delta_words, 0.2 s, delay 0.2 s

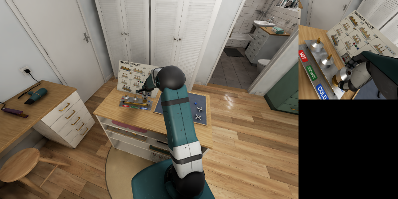R -43 657 703, -7 100 0, -16 -1 99, 44, tips 15 16 125, 24 74 125, 7 75 126. Base. Head -16 46. Camera 775, 0 71 71, 100 0 0

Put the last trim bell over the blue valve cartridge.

R down 38 tipaway 0 close 15t501511499i499495499m500494499
